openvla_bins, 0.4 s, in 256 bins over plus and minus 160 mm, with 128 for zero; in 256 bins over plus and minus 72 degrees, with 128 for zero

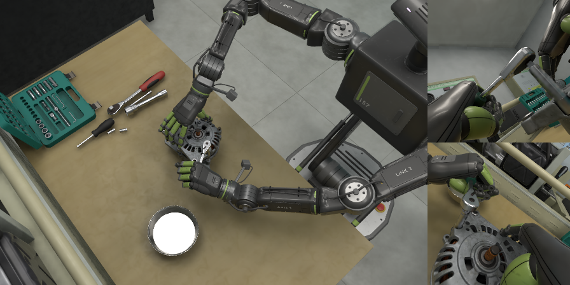R -70 -29 1286, -1 61 79, -69 57 -44, 96, tips 22 -31 115, 28 106 123, -2 110 124, -24 113 116, -39 123 84. L -109 83 1192, -88 -3 47, 37 56 74, 0, tips 24 -67 106, 21 -45 62, 6 -40 64, -9 -36 57, -17 -33 49. Camera 1968, -1 -47 -88

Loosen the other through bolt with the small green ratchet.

128 128 128 128 128 128 255 128 128 128 128 128 128 128 128 128 128 128 128 128 128 128 128 127 125 128 125 129 0 128 128 128 128 128 128 128 128 128 127 127 129 128 128 128
